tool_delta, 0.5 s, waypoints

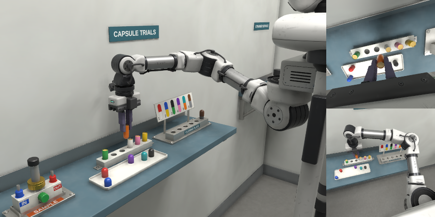R -134 370 993, 0 100 0, 63 0 78, 19. Base. Camera 484, 0 29 96, 100 0 0

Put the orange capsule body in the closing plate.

R476688494500500500497 B500500500
